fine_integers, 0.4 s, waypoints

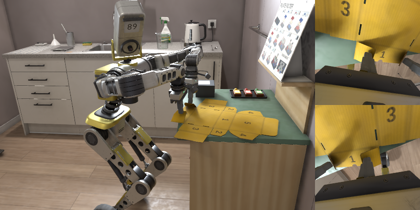R 356 -67 849, 2 19 -98, 1 -98 -19, 0. L 357 79 847, 3 -19 -98, 0 -98 19, 0. Base. Camera 757 -1172 1348, -40 84 -37, 91 41 -4
35621,-6656,84859,-29513,-67,-360,0,35693,7861,84738,29539,83,426,0,0,0,0

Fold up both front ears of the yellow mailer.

40377,-9627,88275,-30637,-24,-710,0,40355,11106,88141,30607,171,714,0,-12,-2,-2
